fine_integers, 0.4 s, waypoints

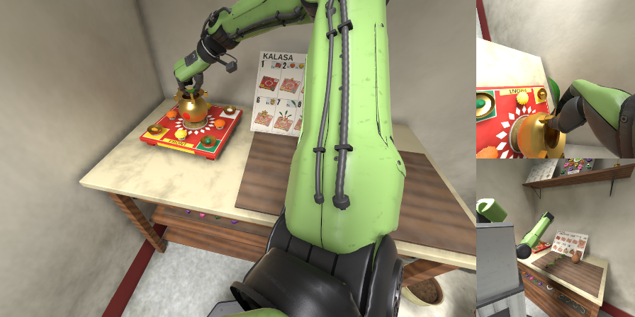R 598 -412 955, 40 -23 -89, 53 85 1, 0, tips 15 37 124, 16 57 126, 7 45 62, -10 43 55. Base. Head -50 45. Camera 102 -63 1231, 46 -54 -71, -77 -64 0
59810,-41170,95517,7470,25676,-1630,0,1528,3721,12445,1592,5662,12569,654,4513,6244,-985,4290,5544,0,0,0,-8720,7837

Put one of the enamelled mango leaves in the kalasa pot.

59888,-41112,95219,7520,25665,-1636,31,1623,4578,12195,1719,4779,12280,651,4509,6225,-980,4209,5594,1,0,0,-8717,7837
